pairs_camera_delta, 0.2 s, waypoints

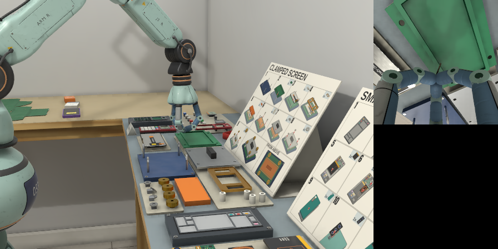R -7 23 1437, 5 98 19, 66 11 -75, 0, tips 0 -8 133, 7 4 132, -6 4 133. Base. Camera 410, -1 -97 -24

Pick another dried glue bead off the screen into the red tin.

position x=+88 y=-17 z=+32 rotation rx=-1.5 ry=-34.7 rz=-11.2 thumb thumb_x=+0 thumb_y=+3 thumb_z=-2 index index_x=-4 index_y=-2 index_z=-3 middle middle_x=+4 middle_y=-3 middle_z=-4 | base forward=+0 left=+0 turn_left=+0.0
